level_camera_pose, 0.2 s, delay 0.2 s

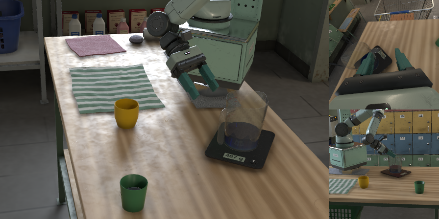R 143 627 1303, 54 58 -61, -79 9 -61, 60. Camera 829, 3 47 88, 100 -6 0
R536657576554558439421509439060

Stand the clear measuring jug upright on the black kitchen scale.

R535656576554558439421509439060
